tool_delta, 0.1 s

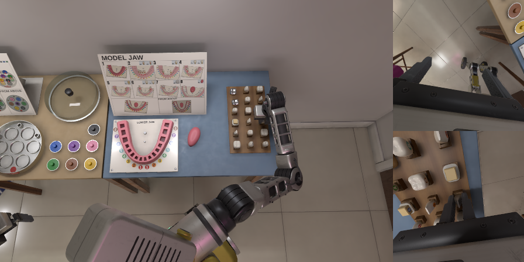R 277 1168 440, 0 100 0, 100 0 1, 15. L -591 949 -10, 0 100 0, 79 0 61, 110. Base. Camera 1207, -1 95 32, 100 1 0

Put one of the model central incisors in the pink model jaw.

R500500485500500500485 L500500500 B500500500
